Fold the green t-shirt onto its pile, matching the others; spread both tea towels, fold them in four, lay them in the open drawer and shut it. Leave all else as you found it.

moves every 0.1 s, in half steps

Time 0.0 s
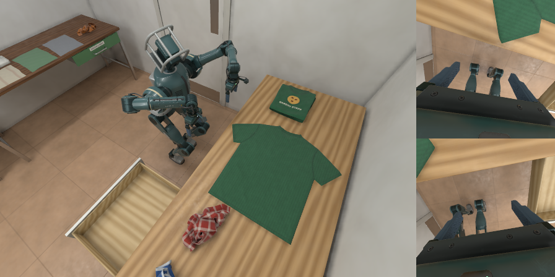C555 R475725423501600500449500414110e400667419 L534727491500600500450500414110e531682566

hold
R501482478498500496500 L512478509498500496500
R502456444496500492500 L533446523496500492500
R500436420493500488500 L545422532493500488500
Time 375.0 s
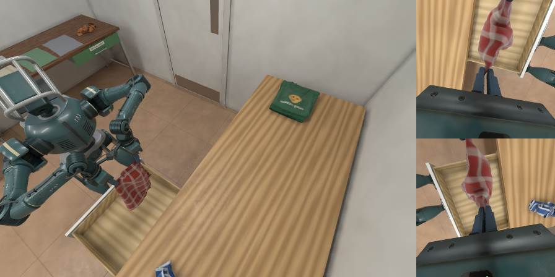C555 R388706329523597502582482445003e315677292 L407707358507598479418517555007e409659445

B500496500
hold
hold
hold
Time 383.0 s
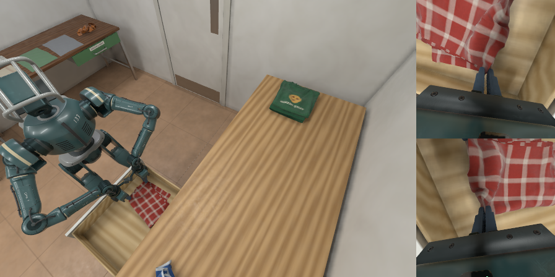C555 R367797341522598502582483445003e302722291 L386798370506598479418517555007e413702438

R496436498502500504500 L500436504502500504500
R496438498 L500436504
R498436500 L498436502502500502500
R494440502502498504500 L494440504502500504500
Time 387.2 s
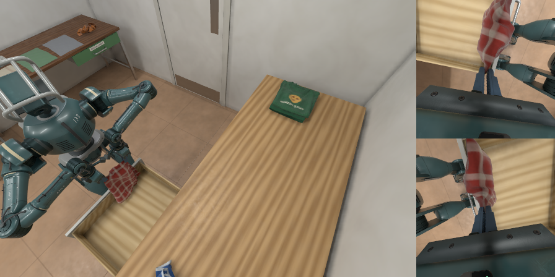C555 R351745351508599511583500445003e303698284 L371746381492599488417500555007e413673450

R512530491 L514528491
R519530487500502500500 L519530487
R527532483 L527532481
R531534481 L531534479e501512488
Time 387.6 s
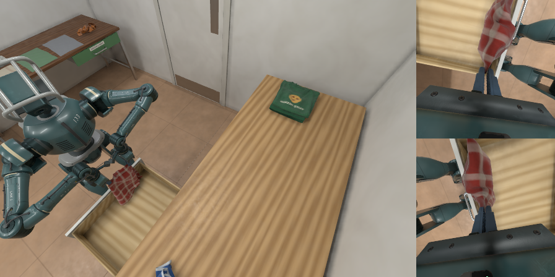C555 R355751348508599512583500444003e302702285 L375752378492599489417500555007e414677448

R531532479 L531532479
R529530481 L529530481
R527528481502500502500 L527528481
R527528483 L529528481500500502500
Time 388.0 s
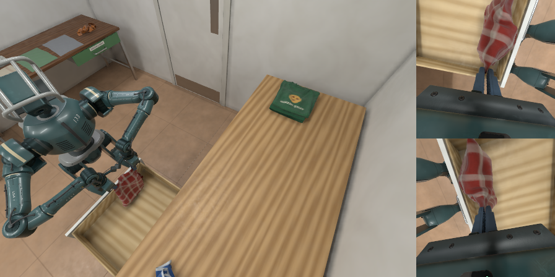C555 R362758344507599512583501444003e303705286 L381759374492599489417500555007e414680446

R525528483502500504500 L527528481502500502500
R525528483 L525526483502500502500
R527528481502500502500 L525528483502500502500
R529528481502500502500 L529530481
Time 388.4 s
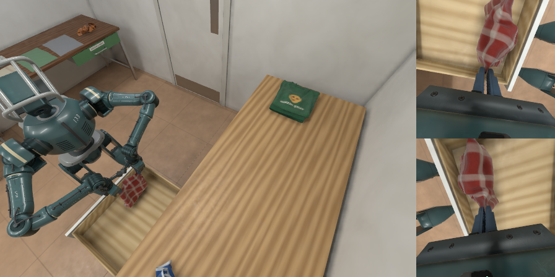C555 R367764340505599513583503444003e305707287 L387765370490599490417497556007e414684443

R529530481 L529530479500500502500
R529532481 L531530479500500502500
R529532481500500500500 L531532479
R529532481502500502500 L531532479
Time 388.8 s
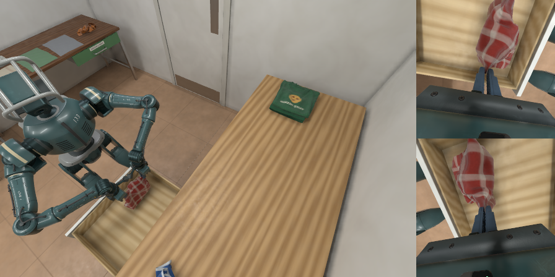C555 R373770336504599514583504444003e307710289 L393771366489599491417496556007e414689440

R531532481 L529532479500500500500e497514478
R531534479e519506511 L531532479
R531534479 L531534479
R533532477 L533534479
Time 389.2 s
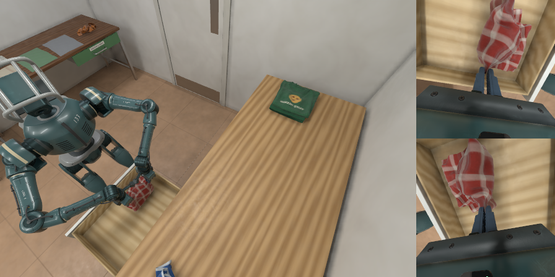C555 R380777332504599515583505444003e311712291 L400778362489599491417495556007e413692435

R531538479 L531536479
R531536479 L533534479
R531536481 L531534479
R529534481 L529534481
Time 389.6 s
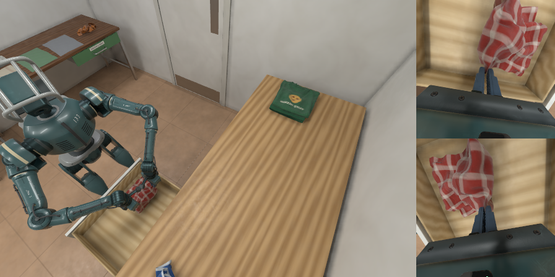C555 R386785328504599515583505444003e315715295 L406786357488599491417495556007e411698430

R527532483 L527532481
R525532483 L525530483
R523532483498500498500 L525530483498500498500
R525532483 L525532483
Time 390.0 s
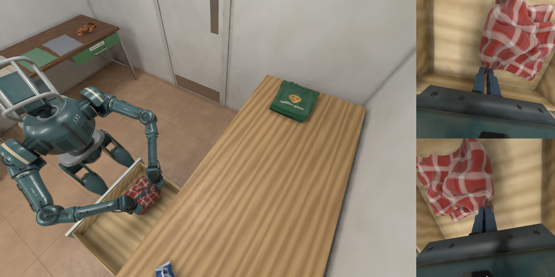C555 R391791324504599515583505444003e319718300 L411792354488599491417495556007e409704426

R525532483 L525532483
R523530485498500498500 L523530483498500496500
R521528485498500496500 L523528485
R521528485498500494500 L523528485498500494500
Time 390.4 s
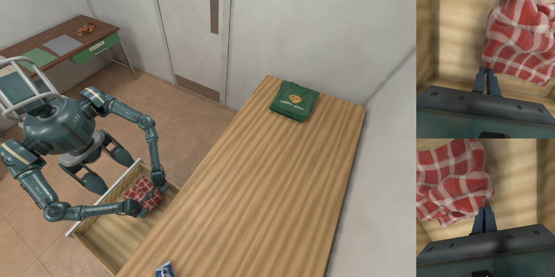C555 R397798321506599513583503444003e323721304 L417799350490599490417498556007e406710421

R521528487498500496500 L521528487498498496500
R514518491 L514516489
L504506496498500498500
hold
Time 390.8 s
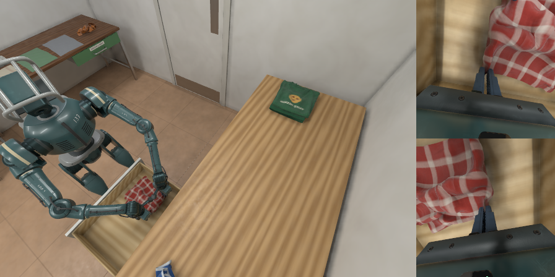C555 R400801319507599512583501444003e325722308 L419803348492599488417500555007e403713418

hold
hold
hold
R504504498 L504504498
R508510496500500498500 L508508496
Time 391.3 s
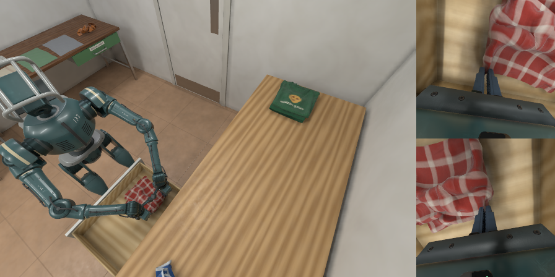C555 R400802318507599512583501444003e325722308 L420803348493599488417501556007e403713418

R510512496 L510512494
R508512494 L510512494
R508516494 L508518492
R508520496 L508520494
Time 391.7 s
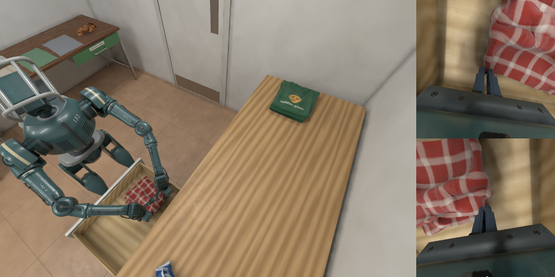C555 R402804317508599512583500444003e327724311 L422806347493599488417500556007e401716415

R506514498498498500500
L502504500
hold
hold
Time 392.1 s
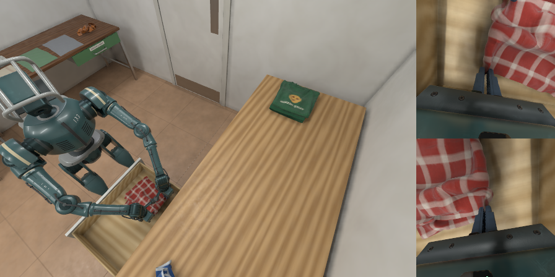C555 R402806317508599511583499445003e328724313 L422807347493599488417500556007e399717414

R498500498502502500519 L502500500500500502515
R498500496502502502530 L502500498502500502526
R500496496 L502496498
R504488498 L502488498
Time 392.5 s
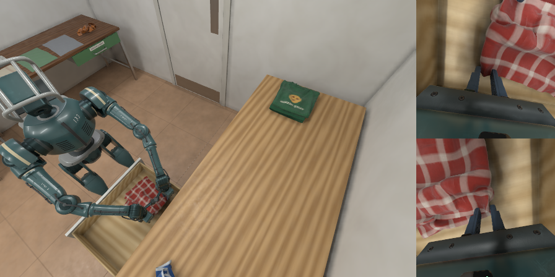C555 R402806316508599512583500444027e328724313 L422807346492599489417499556028e398718412

R500470500 L502468502
R496452502 L496452502e529460521
R494442502e484470463 L492442504e531452527
R492442504e484466465 L492442506e527456527
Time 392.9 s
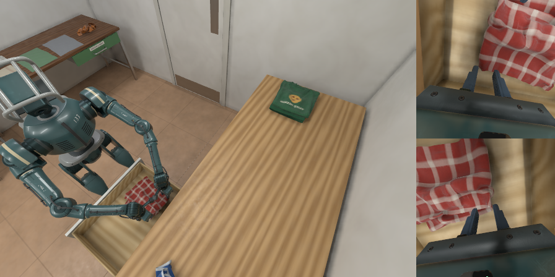C555 R402797317508599512583500444033e326720307 L422798347492599489417500556033e403711416

R480446505500500500500 L487448515e527458533
R466448505500500500503 L479450523500500500503
R458452504 L473452529
R460452504 L475452529
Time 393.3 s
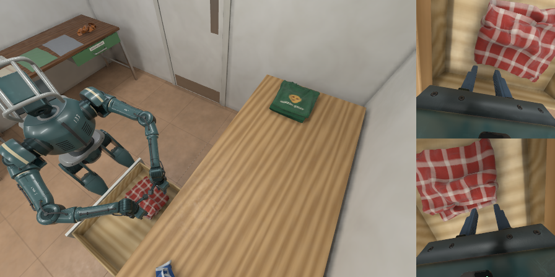C555 R396787318508599512583500444036e320715299 L418788351493599489417500555036e409702424

R460452504 L475454529500500502500
R460452506 L475454527
R460452506 L473452527
R460450506500500500503 L475452527
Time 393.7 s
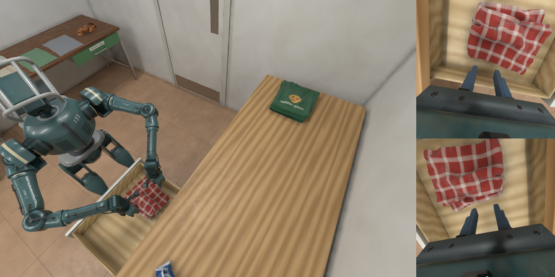C555 R388776319508599512583500444036e312711292 L413778356492599488417500555036e412695433

R460452504 L475452529500500500503e509462532
R462456504 L477456527
R476472503 L485472517
R490492502 L494492506
